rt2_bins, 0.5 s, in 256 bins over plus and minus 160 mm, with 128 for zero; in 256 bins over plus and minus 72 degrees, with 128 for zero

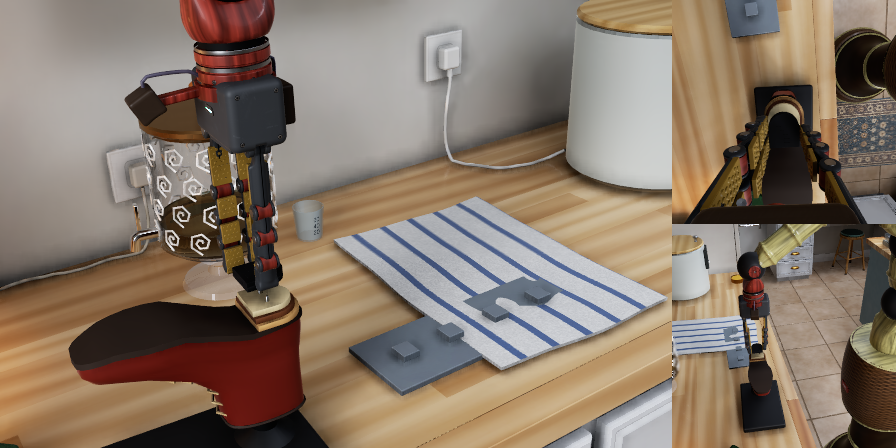R 565 26 227, 0 -1 -100, -100 10 0, 36. Camera -61 331 589, 76 -48 -43, -55 -83 -5

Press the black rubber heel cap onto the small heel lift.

0 128 128 125 128 128 128 210
